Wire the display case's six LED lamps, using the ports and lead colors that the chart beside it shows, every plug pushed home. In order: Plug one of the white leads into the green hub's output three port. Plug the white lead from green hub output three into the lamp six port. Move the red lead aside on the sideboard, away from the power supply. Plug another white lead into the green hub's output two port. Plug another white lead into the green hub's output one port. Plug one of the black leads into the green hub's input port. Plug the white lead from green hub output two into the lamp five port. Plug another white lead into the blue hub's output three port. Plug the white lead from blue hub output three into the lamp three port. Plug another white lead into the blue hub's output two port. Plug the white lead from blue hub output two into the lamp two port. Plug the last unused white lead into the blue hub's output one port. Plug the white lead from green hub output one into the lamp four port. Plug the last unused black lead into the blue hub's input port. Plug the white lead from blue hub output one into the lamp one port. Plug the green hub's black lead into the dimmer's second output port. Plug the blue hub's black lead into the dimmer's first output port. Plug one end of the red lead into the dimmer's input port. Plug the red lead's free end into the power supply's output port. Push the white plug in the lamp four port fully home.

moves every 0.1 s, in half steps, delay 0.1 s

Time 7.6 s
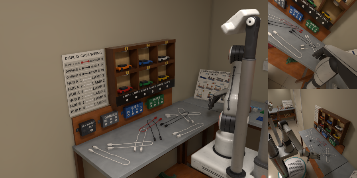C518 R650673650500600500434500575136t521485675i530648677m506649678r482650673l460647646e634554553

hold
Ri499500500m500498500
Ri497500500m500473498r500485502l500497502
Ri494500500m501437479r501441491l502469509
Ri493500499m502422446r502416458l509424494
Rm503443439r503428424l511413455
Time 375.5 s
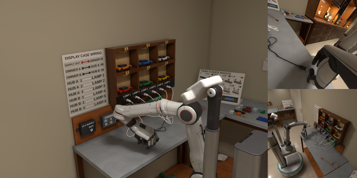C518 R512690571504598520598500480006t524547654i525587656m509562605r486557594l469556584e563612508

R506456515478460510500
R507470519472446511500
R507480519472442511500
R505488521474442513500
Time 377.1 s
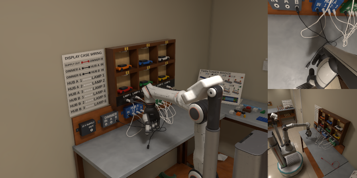C518 R514684583498581441499559581006t524547654i525587656m509562605r486557594l469556584e575610506

R501510512495452530500
R500510510498454532500
R502510508499456531500
R502510508500456533500
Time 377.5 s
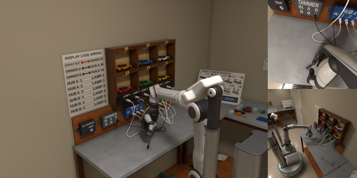C518 R514686585503579439457556571006t524547654i525587656m509562605r486557594l469556584e574610509

R502512508502456533500
R502514508504458534500
R501514506504460534500
R501514506504462534500
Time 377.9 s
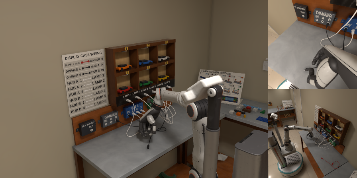C518 R514689587504581442424540551006t524547654i525587656m509562605r486557594l469556584e574611514

R501514506507464535500
R502516508509464535500
R501518506508468533500
R501516506507472529500
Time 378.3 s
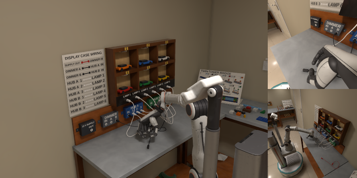C518 R514693589498585448406516529006t524547654i525587656m509562605r486557594l469556584e574612520

R503514503506478525500
R501510504504484517500
R500508502503490512500
R500504500501496506500
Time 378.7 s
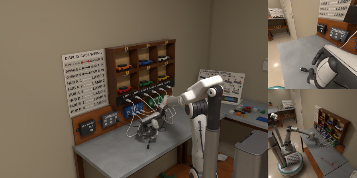C518 R514696590492587451401500516006t524547654i525587656m509562605r486557594l469556584e574614524

hold
hold
R502498500500500500500
hold
R501500496
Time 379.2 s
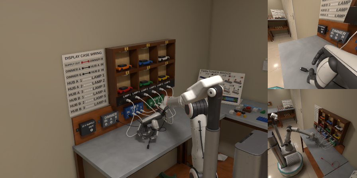C518 R514696590492587451401500516006t524547654i525587656m509562605r486557594l469556584e574614525

R502508483
R502518468500502500500
R503524460500504500500
R503524462
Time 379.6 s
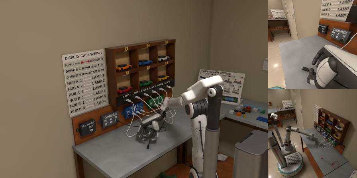C518 R514699586491586450401500517006t524547654i525587656m509562605r486557594l469556584e575613520

R504522474
R502520485
R502516493
R501510498
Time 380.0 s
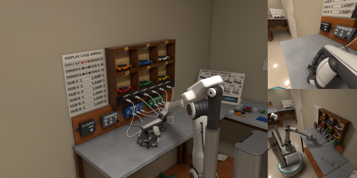C518 R515704581491586451402500518006t524547654i525587656m509562605r486557594l469556584e575612518

hold
hold
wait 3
R500502500
R500504500
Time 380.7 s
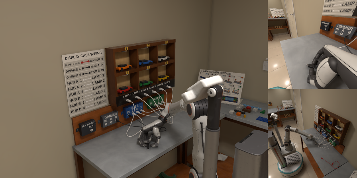C518 R515705581491586451402500518006t524547654i525587656m509562605r486557594l469556584e575612519

R501506498
R501498498t500500501
hold
hold
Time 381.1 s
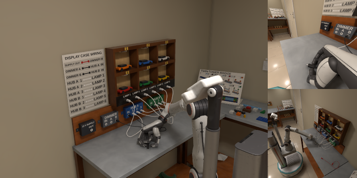C518 R515705581491587451402500518006t525547654i525587656m509562605r486557594l469556584e575612519

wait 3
Rt500505500i501495500
hold
hold
Rt499503500i500495500
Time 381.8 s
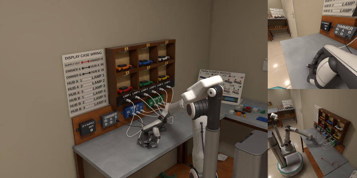C518 R515705581491586451402500518000t525551655i526583657m509562605r486557594l469556584e575612519

Rt500502498i500496498m500500499r500500499l501500500
Rt500506496i501493496m500500495r500500496l501500497
R500502500t501509495i502490494l501501496
Rt501506497i501494497m500500495r500500496
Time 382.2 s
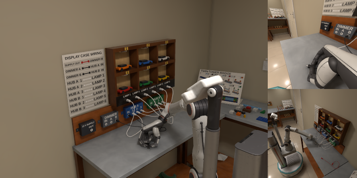C518 R515705581491586451402500518000t525552654i526581656m509562602r486557592l470556582e575612519

Rt500504499i500496499m500500496r500500496l501501496
Rm500500496r500500496
R501500498m500500496r500501496l500501497
Ri501495497m500500496r500501496l500501497
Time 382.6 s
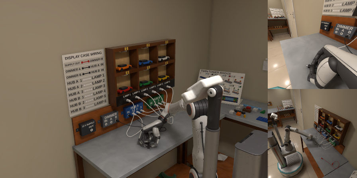C518 R515705581491586451402500518000t525552654i526581657m509562597r486557587l470557578e575612519

Rm500500496r499501496l500501497
Rt501505498i501494497m500500496r499501496l500501497
Rt501506498i501493497m500501496l500501497
Rt501507497i501492496r500502498
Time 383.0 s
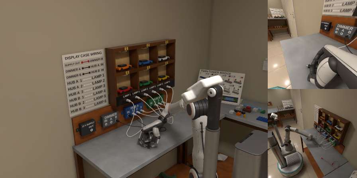C518 R515705581491586451402500518000t524552654i526581656m509562592r486558582l469559574e575612519

Rt501509497i502491496m500502498r500502498
Rt501510496i502490495l500500499
Rm500501499r499502499
R502498500t501508497i501491496
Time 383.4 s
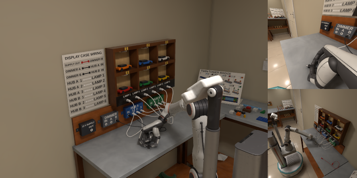C518 R515705581491586451402500518000t525552654i526581656m509564589r486560580l469559572e575612519

R502492500t501507497
R508488498t501506498i501493497r500501499
R519492495t501503499i501496498
R519500495t500502499i500497498r500501500
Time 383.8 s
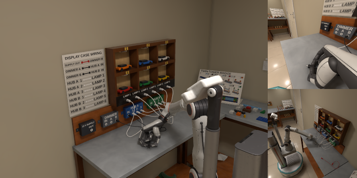C518 R516704581491586451402500518000t525552654i526581656m509564589r485561579l469559572e576612518

R512506497m500499501r500499501l501500501
R504508499m500499502
Rr500499501l501499502
Rm500500502r500500501
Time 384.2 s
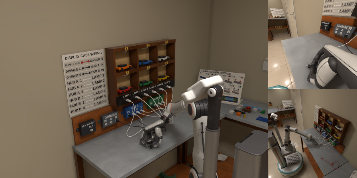C518 R518705580491586451402500518000t525551654i526581656m509563590r486560580l469559573e576612518

hold
Rr500500501
Rt500501500i500499500
Rt499500500i500499500m500500499r500500499
Rt500499500i500501500r500500499
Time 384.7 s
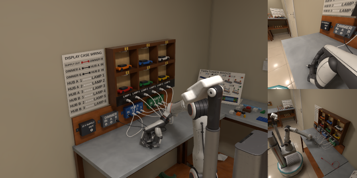C518 R518705580491586451402500518001t524550654i526582657m509563591r486560581l469558574e576612518

Rt500498500i500501500
hold
hold
R501498498
R500496498500498500500i500501499
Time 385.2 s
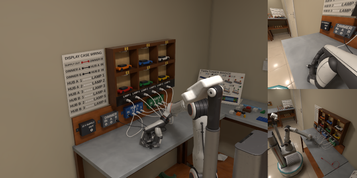C518 R518705580491586451402500518003t525549654i526583657m509563591r486560581l469558574e576612518

hold
R500502500500498500500
R502504500i500501500m500499505r500499502l500499502
Ri500501501m500499508r500500505l500500504
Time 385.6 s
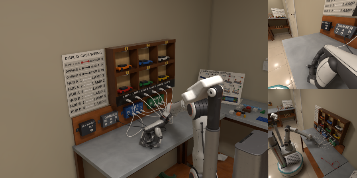C518 R518705580492586450401500516003t525549654i526584656m509562593r486560582l469558575e576612518

Rm500499508l500500504
Rt499500501m500500503r500499503l501500502
Rm500500502r500499502l501499502
R501500498500494500500
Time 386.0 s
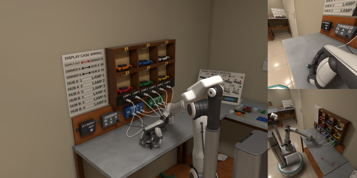C518 R518705580492586450401500516003t525549654i526584656m509562599r486559587l469557578e576612518

R503502497500484500500i499500500r500499502
R504502499500482500500l500499501
R504502499500490500500
hold
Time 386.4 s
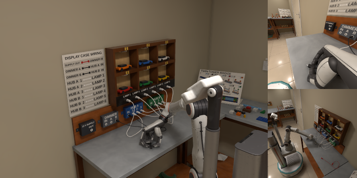C518 R519705580497587450400500507002t525550654i525585656m509562600r486558589l469556580e575613521

hold
Rt499501501i500498500m500500506r500499505l501499505
Rt499504501i500495501
hold
Rt499500500i500500499
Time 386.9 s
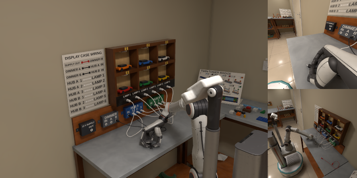C518 R519705580497587450400500506000t525551655i525583657m509562605r486557593l470555584e575613521

R501502498t500503497i501497497m499500498r500500499l500501498
Rt501508495i502493495m500499495r500500496l501501496
Ri502491496
R500498500t500504498i500496498m500500495r500500496l501501496
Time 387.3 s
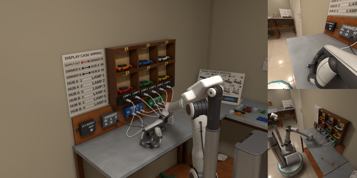C518 R519705580497587450400500506000t525553653i526582656m509561602r486557591l470556582e575613521

Rt500502499i500497499m500500495r500500496l501501496
Rr500500496
Rm500500496r500501496l500501497
R501494498t501505499i501495498m500500496r499501496l500501497
